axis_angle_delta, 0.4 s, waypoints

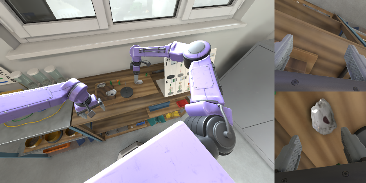R 594 -296 88, 1 0 -100, -86 52 0, 72. L 424 75 123, 0 0 -100, 0 100 0, 94. Camera 115 -36 620, 51 -29 -81, -48 -87 0

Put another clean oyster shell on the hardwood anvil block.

right position: -0.9 0.3 -6.0; rotation: -0.16 0.10 0.98 2.7
left position: 0.0 0.0 0.0
